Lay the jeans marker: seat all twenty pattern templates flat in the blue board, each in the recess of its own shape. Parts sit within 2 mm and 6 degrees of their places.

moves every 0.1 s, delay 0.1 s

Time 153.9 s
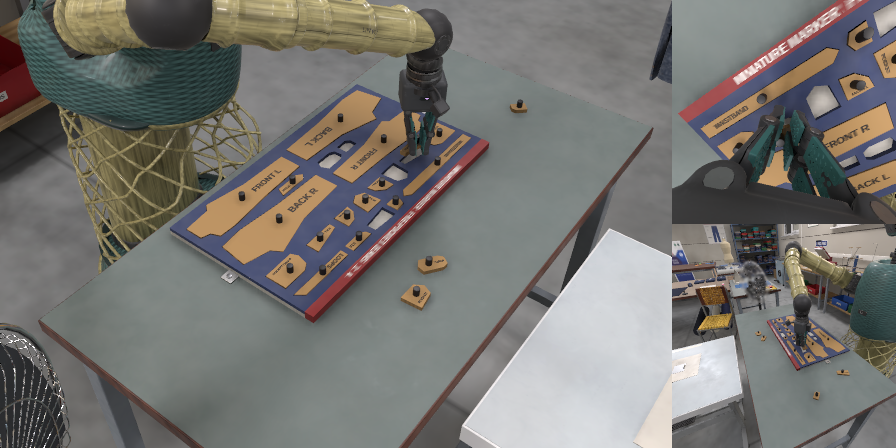C545 R539736543500600500400500495011e444631486

hold
R500500500
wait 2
R500501500
R500502500
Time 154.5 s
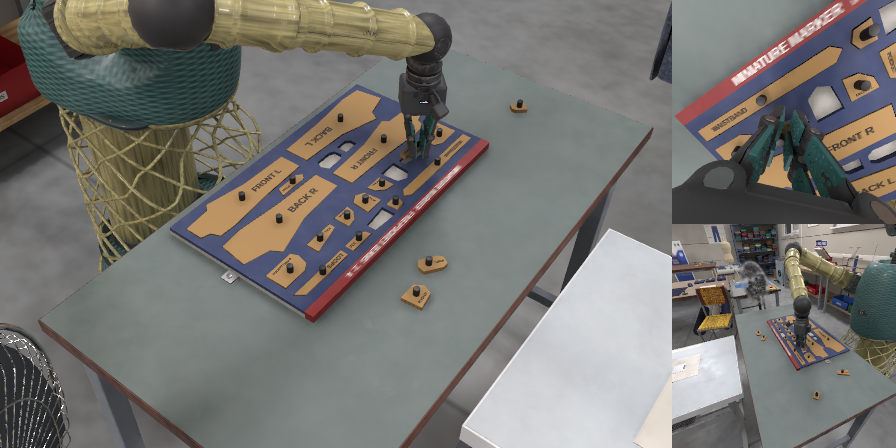C545 R539737543500600500400500495011e445632486

R500502500
R499502501
R499502501e500504497
R500502500
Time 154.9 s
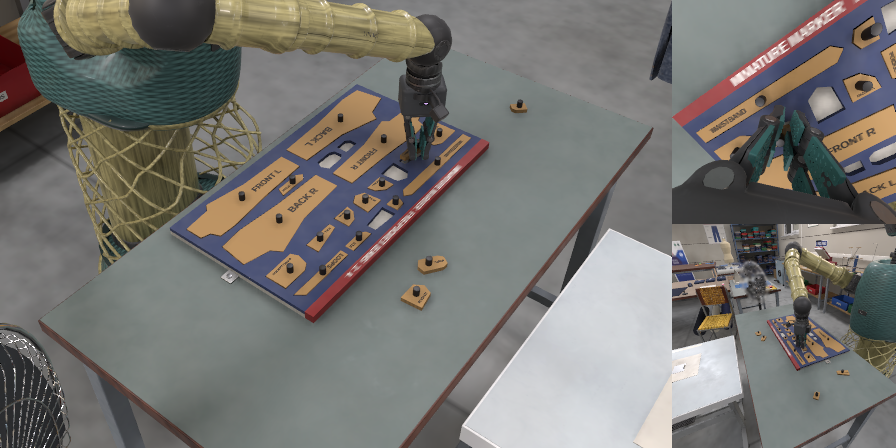C545 R538738543500600500400500495011e445632486

R500504500
R500505500
R500505500
R500505500
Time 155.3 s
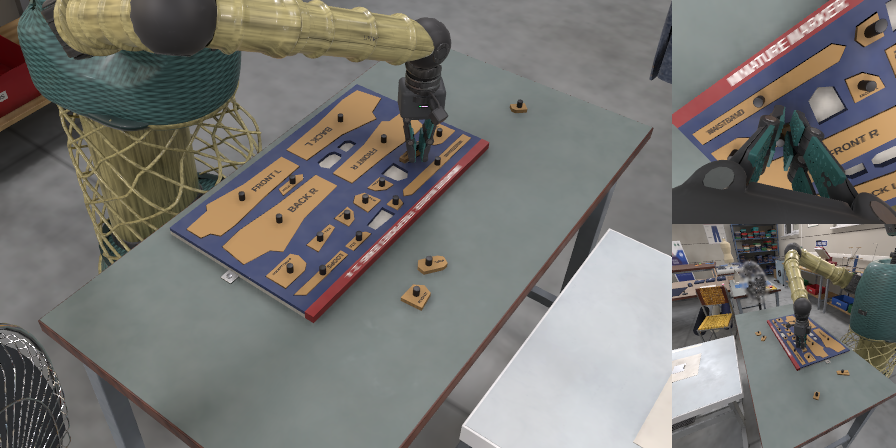C545 R538740543500600500400500495011e445633485

hold
hold
hold
R500499501500500500510
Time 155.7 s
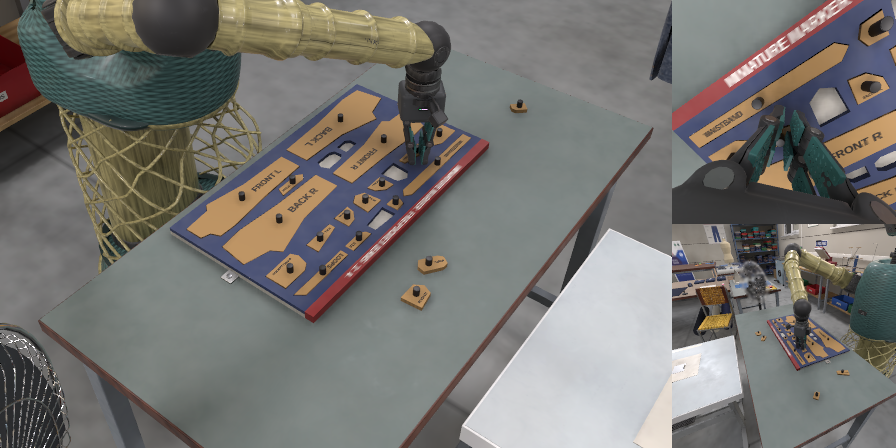C545 R538741543500600500400500495011e446634485

R500500501500500500509
R500500500
hold
R500497500
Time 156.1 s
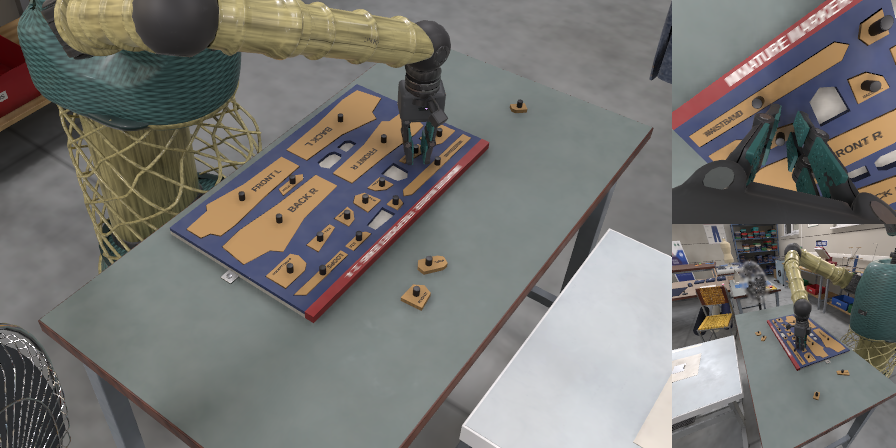C545 R538741543500600500400500495020e446634485

R500493501
R500487501
R500482500e494495500
R503484502500497500512
